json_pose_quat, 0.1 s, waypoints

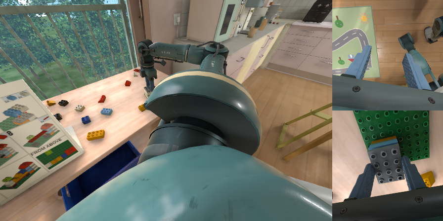R 327 -578 69, 0 1 -100, -76 65 0, 46. L 392 186 221, 0 0 -100, -66 -75 0, 54. Base. Head -71 45. Camera 56 -77 432, 23 -67 -71, -95 -32 0
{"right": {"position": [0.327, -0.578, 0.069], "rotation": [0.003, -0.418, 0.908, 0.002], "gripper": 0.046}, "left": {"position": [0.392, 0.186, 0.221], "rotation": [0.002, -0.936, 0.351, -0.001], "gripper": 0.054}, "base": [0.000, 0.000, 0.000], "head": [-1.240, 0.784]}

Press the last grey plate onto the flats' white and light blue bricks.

{"right": {"position": [0.327, -0.578, 0.053], "rotation": [-0.003, -0.422, 0.907, 0.003], "gripper": 0.036}, "left": {"rotation": [0.003, -0.936, 0.352, 0.000]}, "head": [-1.232, 0.784]}
